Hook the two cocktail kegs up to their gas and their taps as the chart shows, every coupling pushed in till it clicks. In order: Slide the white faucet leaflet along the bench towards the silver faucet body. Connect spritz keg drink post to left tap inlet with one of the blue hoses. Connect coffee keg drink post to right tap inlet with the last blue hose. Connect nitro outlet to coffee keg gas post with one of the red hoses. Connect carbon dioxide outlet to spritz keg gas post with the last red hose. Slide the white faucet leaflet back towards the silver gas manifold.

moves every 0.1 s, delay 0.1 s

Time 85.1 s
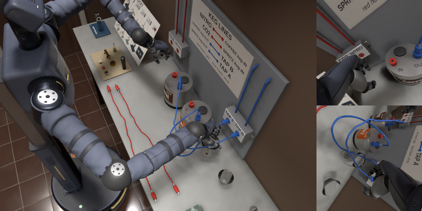C555 R557757384568570477497534594022t515521624i515572626m506543574r490540566l479539559e465699326 L502770516503600501414503449021t515478624i515428625m507457574r490459565l479461560e427693557

R482515486506518497500 L479511496515501509500
R483516487506518497500 L477512496515501509500
R483518488506518498500 L476513496514501508500
R484519488506519498500 L474516496514500508500e515504485
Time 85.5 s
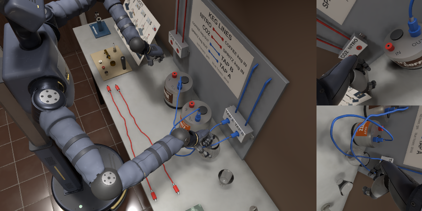C555 R549764378563570465524526594022t515521624i515572626m506543574r490540566l479539559e458702320 L492775515490597522413502451021t515478624i515428625m507457574r490459565l479461560e433695552

R484520488505519497500 L471518495514500509500e517507481
R483520488505518497500 L468519493514501509500e516512480
R482522488505518497500 L464521491514501509500e514518480
R482523488505519497500 L460523491513501508500e513521478
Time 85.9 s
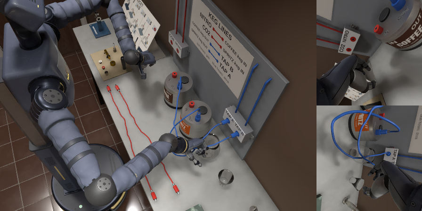C555 R542773372554571455550517585022t515521624i515572626m506543574r490540566l479539559e454706318 L478783513479588542412501452021t515478624i515428625m507457574r490459565l479461560e439700544

R481525488505519498500 L459524491512501507500e510523480
R480527488505518498500 L459523492510500506500e507525481
R479529489506518497500 L459523492506500504500
R477531488506518497500 L459523491
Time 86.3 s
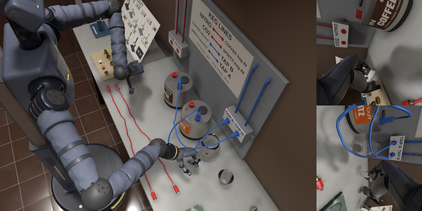C555 R533785366543573447572509569022t515521624i515572626m506543574r490540566l479539559e451712318 L460792510471578555412500453021t515478624i515428625m507457574r490459565l479461560e442710537

R473535487505518498500 L459523491
R471536487504517498500 L461521492e494525492
R476529490503512498500 L470516494e496519492
R484519494502507499500 L480511496
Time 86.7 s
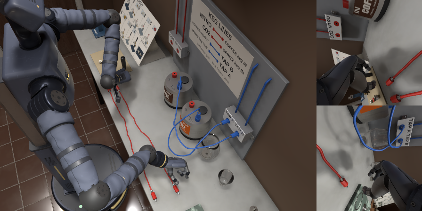C555 R521800360531576443587501549022t515521624i515572626m506543574r490540566l479539559e448718319 L443802506471577556412500453021t515478624i515428625m507457574r490459565l479461560e440721534

R493510497501504500500 L490506498
hold
hold
hold
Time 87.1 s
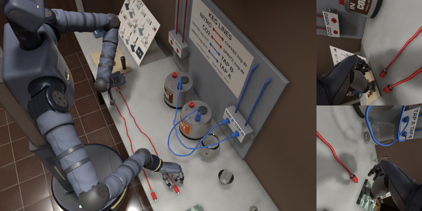C555 R518803359529577443589500545022t515521624i515572626m506543574r490540566l479539559e447720319 L439804505470577556412500453021t515478624i515428625m507457574r490459565l479461560e439723533

R499500500
hold
L499499500
hold
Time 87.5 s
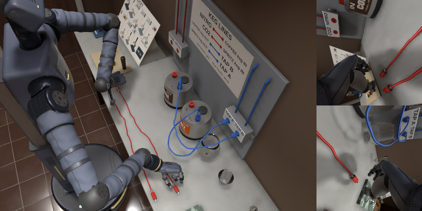C555 R518804359529577443589500545022t515521624i515572626m506543574r490540566l479539559e447720319 L439804505470577556412500453021t515478624i515428625m507457574r490459565l479461560e439723534

hold
hold
R500505500t500502500i500497499 L499505501t500498500i500503500
R500512500t501510499i501489498m500500498r500500499l500500499 L499511501t501490498i501510498m500500499r500500499l500500498
R499518500t500502500i500497500m500501500r499500500l500500501e504508507 L499518501t500497500i500503500m500500501r500500501l500500499
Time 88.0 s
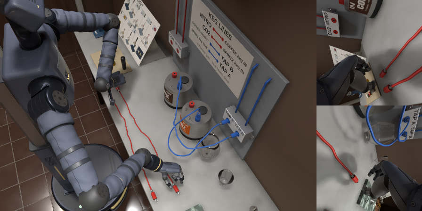C555 R518805359529577442589500545020t515522624i515571625m506543574r490540566l479539559e448721320 L439805505470577556412500453019t515477624i516430625m507457574r490459565l479461560e439724533

R500521500t501510498i501490498m500500498r500500498l500500499 L499522501500499500500t500490498i501509498m500500498r500500499l500500498
R501521501t499497501i499504501m500500501r500500501l500500501 L499521500t499504501i499496501m500500501r500500501l500500501
R499519500 L500518500500500500500
R499513500t499495501r500500501 L500513500
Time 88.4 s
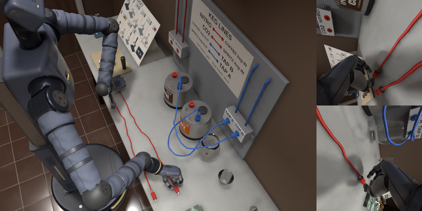C555 R518814359529577443589500545012t516528624i516566625m506543573r490540566l479539559e449726323 L439814505469577556412500452011t515472624i516434625m507457573r490460565l478461559e437729531

R499509500 L500509500
R500505500 L499505500e502501497
hold
hold
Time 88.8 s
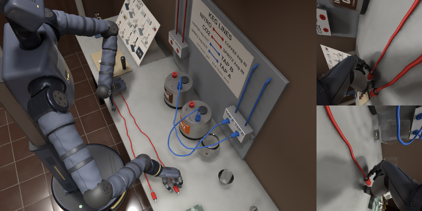C555 R518818359529577442589500545017t515524624i515569625m506543574r490540566l479539560e449727324 L439817506470577556412500453017t515476624i515431625m507457574r490460566l478461560e437730529

Rt500504500i500495500 Lt500495500i500505500
Rt500505500
Rt500505500i500494500 Lt500495500i500506500
Rt500504500i500494500 Lt500496500i500506500
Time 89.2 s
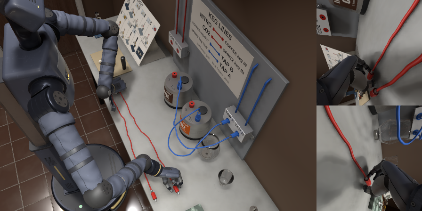C555 R518817359529577443589500545011t515528624i515565626m506543574r490540566l479539560e449727324 L439817505470577556412500453011t515472624i515434626m507457574r490460566l478461560e437730530

Rt500504500i500494500 Lt500496500i501506500
Rt500504500i501494500 Lt500496500i501507500
Rt500504499i501494498 Lt500499500i500504499
Rt501514495i502485494m500500497r500500497l500500498 Lt501490497i502512496m500500498r500500499l501500499
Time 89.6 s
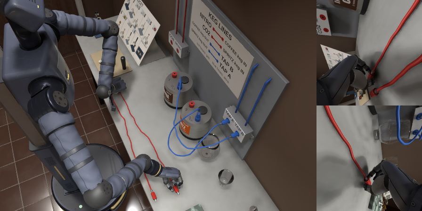C555 R518817359529577443589500545007t515530625i515561626m506543574r490540566l479539560e449727324 L439817505470577556412500453007t515469625i515438627m507457574r490460566l478461560e437730530

Rt502523491i504477490l501500497 Lt502481493i504520492m500500497r500500497l501500497
Rt503525490i505477490m500500497r500500497 Lt502485495i503515495m500500497
Rt503525491i505476490m500500497r500500497l501501497 Lt501488496i502513495m500500497r500500497l501500497
Rm500500497r500500497 Lt502486495i502515494m500500497r500500497l501499497
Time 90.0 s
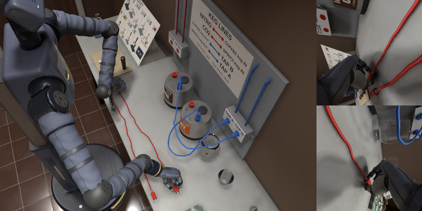C555 R518817359529577442589500545005t515532624i516559625m506544571r490540563l479539557e449727324 L439817506470577556412500453005t515468624i516440626m507457571r490460563l479461557e437730530

Rm500500497r500500497l500500498 Lt502483494i503518493m500500497
Rt503525490m500500497r500500497l500500498 Lt501489497i501511496m500500497r500500497l500500498
Lt502487496i502514495m500500497r500500497l500500498
R499499501m500500497r500501497l500501498 L501500499t502483495i502517494m500500497l500500498
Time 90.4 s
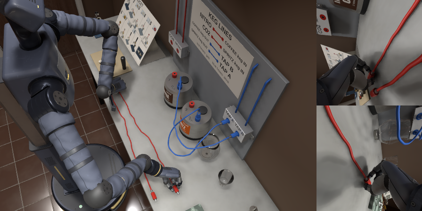C555 R518817359529577443589500545005t515532624i516559625m506544567r490540559l479540554e449727324 L439817505470577556412500453005t515468624i516440625m507456568r491460560l479460554e437730530

R493495503 L507495498t501489497i502511496m500500497r499499497l500499498
R485489505i505476489m500500497l500501498 L514489495m500500497
R477479512503501500500 L523479491m500499498l500499499
R471472520506503500500m500501498r500501499l500501499 L531471489r500499499l500499499
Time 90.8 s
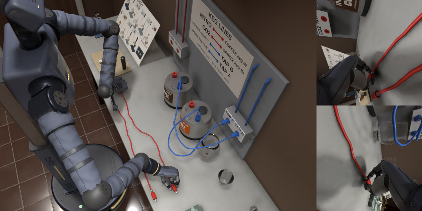C555 R514814361529577443589500545005t515532624i516559625m507544564r490541557l478541552e447725321 L443814504469577556412500453006t515469624i516440625m507456564r490459557l479459552e440727529

R472469527509505500500 L534467489500503500500
R476469533511506499500e500493497 L534466490500506500500e516472496
R481469537513506499500r499502499 L534465491500510500500t502489497i501511497m500499499r500498499e515468496
R485471539514507500500 L533465493500514500500e512466500
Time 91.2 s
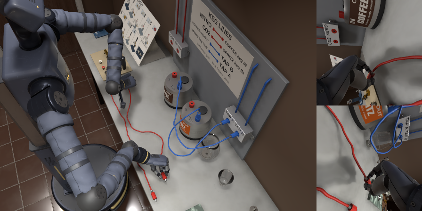C555 R502801373526585453592493538005t515532624i516559625m507545563r490542556l478542551e446721319 L458800499473577558409500458006t515469624i516440625m507455563r490458556l478459551e446715528

R488473541514507500500 L531465495500516500500e509465503
R490473543515507500500 L529466496500516500500t502488497i502513496e506465506
R492474544515508500500 L526469499500517500500t502485496i502515495e503466507
R495476545515508499500 L524471500500517499500t503482494i503517493
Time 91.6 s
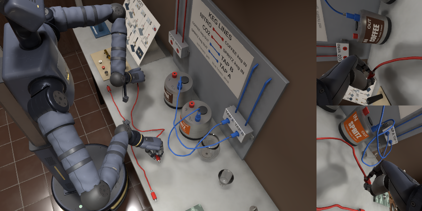C555 R496789392521593471596486525005t515532624i516559625m507545563r490543556l478542551e449726324 L472785498487577563402500481006t515469624i516440626m507455562r490457556l478459551e449700530

R497478546515507499500 L523473502500517499500t503480493i503519492
R498478546516507500500 L522475503500517500500t503478492i504522491
R499479546516508500500 L520477504500517500500t503475490i504524490
R501480546516508499500 L519478505499517500500e485483523
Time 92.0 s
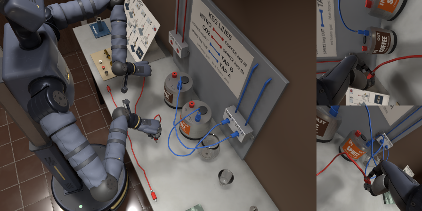C555 R495779413519598491598481510005t515532624i516559625m507545563r490543556l478542551e454736335 L482773499504577564400500507006t515468624i516440625m507455562r490457556l478459551e446687536

R503482547516507499500 L518480506499518500500e481487527
R503483548516507499500e512519538 L517482508499517500500t505477491i500525488e479490527
R504483548516508499500e510518541 L517483509500517500500e477493527
R506484547516508499500e507517542 L516484510500517499500t509478491
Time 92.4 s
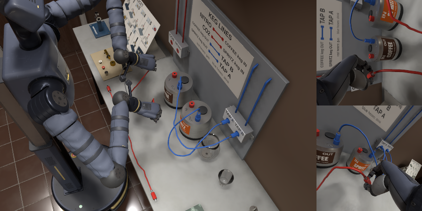C555 R495771434520597513598480494005t515532624i516559625m507545563r490543556l478542551e458745352 L491765501521577560405500533004t512466623i519440626m507455562r490457556l478459551e437683547

R507486547516508499500e505515542 L515486512499517499500e475493525
R507487547516508499500e503513542 L515488513499517500500t508476491i503524490e473498525
R508489548516507499500e501511542 L514490515500517500500e473497523
R509490549516507499500e500510542 L513492516500518500500e474498520
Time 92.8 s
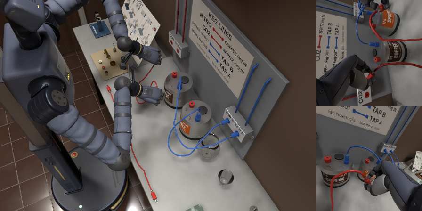C555 R498765456524591533596483477005t515532624i516559625m507545563r490543556l478542551e460751371 L498759506536577553417500556006t517468624i518441625m507455562r490457556l478459551e426680557

R511491548517508499500e498508542 L513495518499518500500e474501519
R512493548517508499500e496506541 L513497521499517499500
R514496547516508499500e495503540 L512501525499517499500
R515499547516508499500e494502539 L510506528500517500500
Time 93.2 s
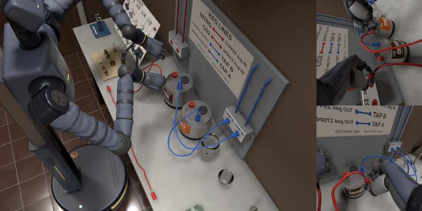C555 R503762478529581551592490463005t515532624i516559625m507545563r490543556l478542551e458753389 L504757515549577542435500576005t517468624i518440626m507455562r490457556l478459551e416679564

R517503546516507499500e493500537 L509513533500516500500
R519507542515507499500e493498534 L507519536499515500500
R516508531512505499500e496497525 L504518529499511500500
R511508520508503499500e501495514 L502513519500507500500
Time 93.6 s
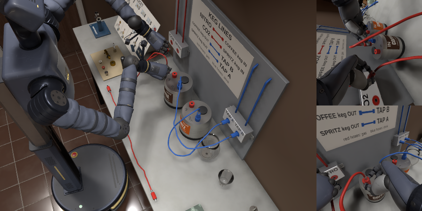C555 R511763498536568564588499452005t515532624i516559625m507545563r490543556l478542551e455753404 L508763529557577529454501589005t517468624i518440626m507455562r490457556l478459551e413679565

R506505508e503496506 L500506508t503479492i501521491
R502501500501501500500e502498501 Lt503487496i499514495
L499500498t502489497i499511496
Lt502489497i501510497
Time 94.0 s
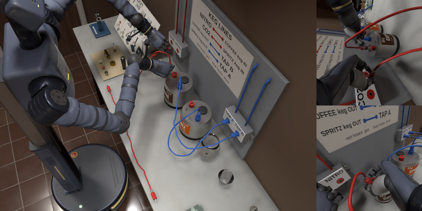C555 R513764502538564567587501450005t515532624i516559625m507545563r490543556l478542551e456751406 L508766532559576527458500591006t518468624i516440625m507455562r490457556l478459551e413680566

hold
hold
hold
hold
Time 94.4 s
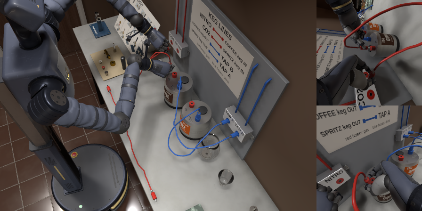C555 R513764502538565567587501450005t515532624i516559625m507545563r490543556l478542551e456751406 L508766532558577527458501591007t518469624i516440626m507455562r490457556l478459551e413680566

Lt500489497
hold
hold
hold
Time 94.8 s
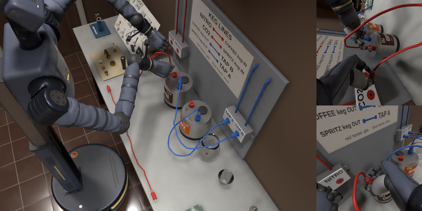C555 R513764502538565567587501450005t515532624i516559625m507545563r490543556l478542551e456751406 L508766532558577527458500591007t518469624i516440626m507455562r490457556l478459551e413680566

hold
hold
hold
Lt500488497
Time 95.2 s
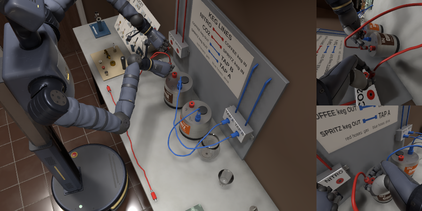C555 R513764502538565567587501450005t515532624i516559625m507545563r490543556l478542551e456751406 L508766532558577527458500591007t518469624i516440626m507455562r490457556l478459551e413680566

hold
hold
hold
hold
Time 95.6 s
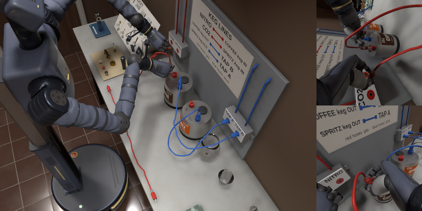C555 R513764502538565567587501450005t515532624i516559625m507545563r490543556l478542551e456751406 L508766532558577527458500591006t517469624i515440626m507455562r490457556l478459551e413680566

hold
Rt504525491 Lt500489496i502511496
hold
R502500499
R505501497
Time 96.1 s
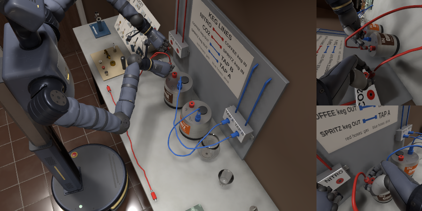C555 R513764502538565567587501450005t515532624i516559625m507545563r490543556l478542551e456751405 L508766532558577527458500591007t516469624i516440625m507455562r490457556l478459551e413680566

R511503493
R516505490500500501500
R515507491
R508509495
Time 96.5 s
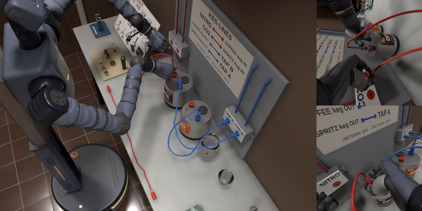C555 R518766499537565567587502450005t515532624i516559625m507545563r490543556l478542551e458751403 L508766532558577527458500591007t516469624i516440625m507455562r490457556l478459551e413680566

R502508498
R500507500
R499505500
R499504500
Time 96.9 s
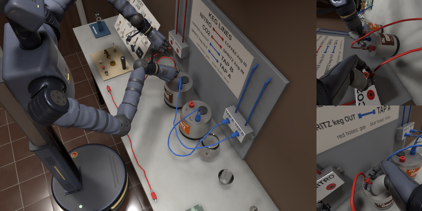C555 R520770498537565566587502450005t515532624i516559625m507545563r490543556l478542551e457752403 L508766532558577527458500591007t516469624i516440625m507455562r490457556l478459551e413680566

hold
hold
hold
hold
